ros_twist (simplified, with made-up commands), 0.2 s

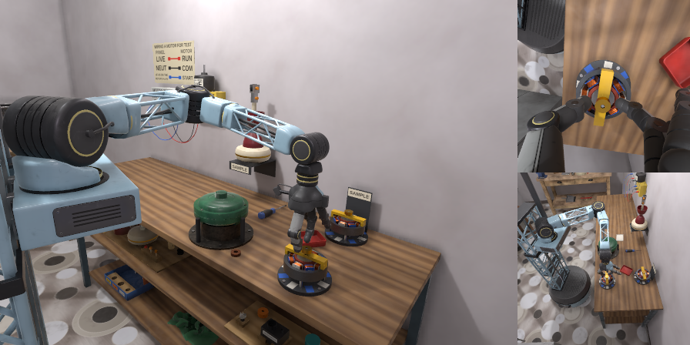R 619 -153 127, 0 -1 -100, 93 37 0, 41, tips 0 -33 175, 30 120 161, 0 31 178, -30 121 160. Base. Camera 13 -741 583, 57 77 -29, 81 -59 3

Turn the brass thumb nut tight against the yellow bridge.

twist: {linear: {x: 0.009, y: -0.039, z: 0.002}, angular: {x: 0.01, y: 0.00, z: 0.08}}
gripper: {position: 0.041}
thumb: {thumb_x: 0.000, thumb_y: 0.000, thumb_z: 0.000}
index: {index_x: 0.000, index_y: 0.000, index_z: 0.000}
middle: {middle_x: 0.000, middle_y: 0.000, middle_z: 0.000}
ring: {ring_x: 0.000, ring_y: 0.010, ring_z: -0.008}
cmd_vel: {linear: {x: 0.000, y: 0.000}, angular: {z: 0.00}}
